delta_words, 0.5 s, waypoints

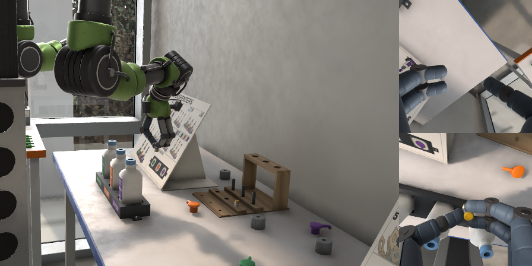R -107 311 1273, 2 100 -2, 70 -3 -71, 1, tips 0 -9 129, 12 9 131, -12 9 130. L -406 222 1617, 0 100 0, -90 0 43, 45, tips 0 32 130, 12 -31 131, -12 -31 131. Base. Camera 464, 1 20 98, 100 -5 0

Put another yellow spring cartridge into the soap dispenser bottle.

R left 94 up 23 away 1 tipnear 2 ccw 1 tipright 1 close 1t500503498i500497499m500499499 L right 0 tipaway 0 close 1t500500500i500500499m500500499 B500500500
